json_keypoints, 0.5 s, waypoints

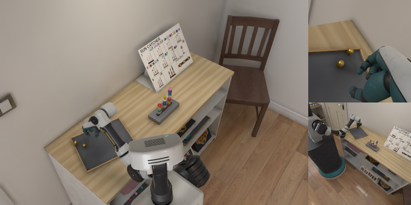R 640 -121 873, -1 1 -100, 85 53 0, 15, tips 15 26 124, 15 68 126, 7 43 74, -10 40 66, -21 39 60. Base. Camera -227 303 2063, 48 -50 -72, -72 -70 0
{"arm": {"points": [641.2, -122.1, 993.0, 625.6, -130.2, 873.0, 655.3, -111.6, 873.0], "thumb": [15.0, 25.7, 124.4], "index": [14.8, 68.3, 125.6], "middle": [6.6, 43.2, 74.0], "ring": [-9.6, 40.0, 66.2], "little": [-21.3, 38.7, 59.6]}, "base": [0.0, 0.0, 0.000]}

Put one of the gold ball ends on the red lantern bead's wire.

{"arm": {"points": [653.0, -66.8, 978.0, 638.2, -76.4, 858.0, 667.5, -57.1, 858.0], "thumb": [15.2, 25.1, 124.4], "index": [14.6, 68.7, 125.6], "middle": [6.5, 43.4, 74.2], "ring": [-9.6, 39.9, 66.2], "little": [-21.2, 38.8, 59.4]}, "base": [0.1, 0.1, 0.000]}
